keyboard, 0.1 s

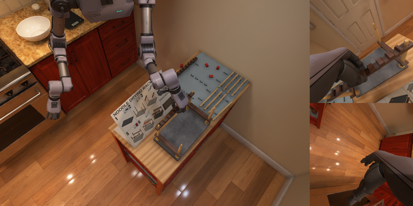R -665 1158 632, -55 79 25, 17 41 -90, 96, tips 15 -12 123, 26 105 124, 5 106 125, -16 106 122, -40 102 103. L 124 982 540, -10 99 9, -72 -13 68, 15, tips 15 -32 124, 22 -62 126, 5 -62 126, -12 -43 56, -28 -40 50. Base. Camera 1204, 0 86 51, 100 0 0

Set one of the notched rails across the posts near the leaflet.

-
